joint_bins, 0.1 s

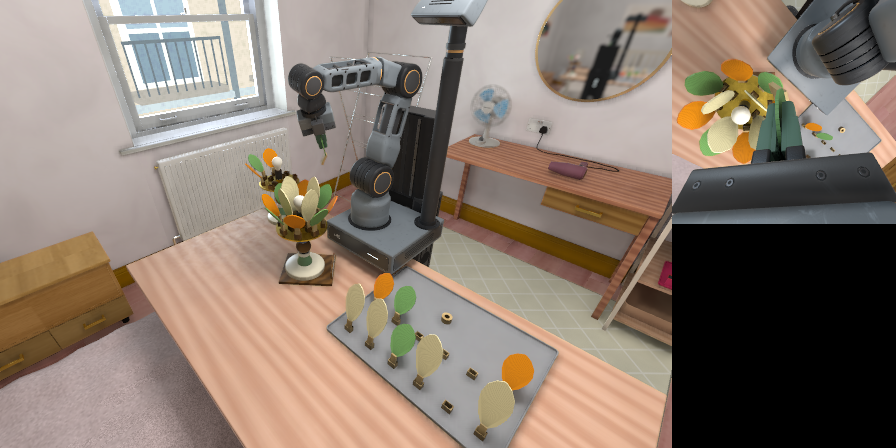R joints 9 -25 116 -10 108 115, 228 -57 1251, -34 -11 -93, -78 59 22, 2. Torso joints 533. Base. Camera 859 657 1573, -58 -61 -54, -72 70 -1

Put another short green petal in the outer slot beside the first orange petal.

149 129 127 131 124 123 8 128 128 128 128
